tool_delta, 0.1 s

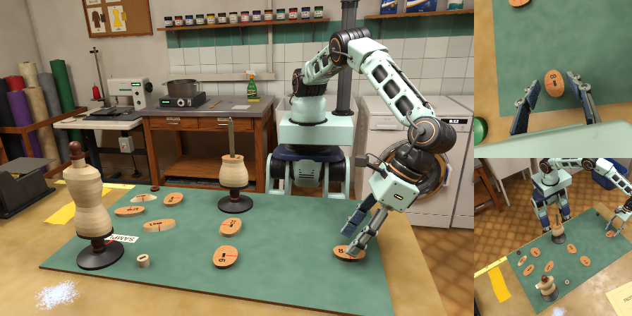R 242 459 644, -47 88 8, 16 0 99, 65. Base. Camera 517, -2 36 93, 100 5 0

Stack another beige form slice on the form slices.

R499499503500500500500 B500500500
